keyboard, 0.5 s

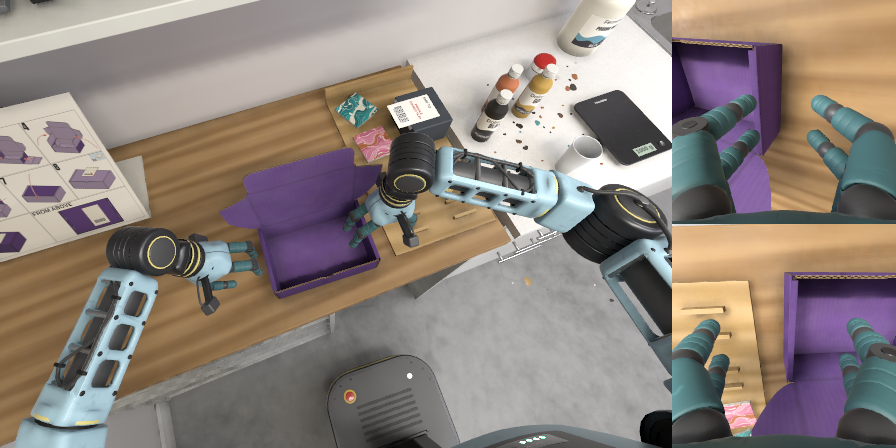R 94 620 255, -8 100 -3, -94 -9 -33, 110, tips 19 -63 131, 19 63 132, -19 63 131, -19 -63 131. L -182 635 168, 35 93 13, -87 38 -31, 46, tips 18 31 131, 19 -31 131, -19 -31 131, -19 31 131. Base. Camera 1638, 1 92 39, 100 -1 0

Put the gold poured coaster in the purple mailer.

R> d3 r3 s3 i1 l4 L> x1
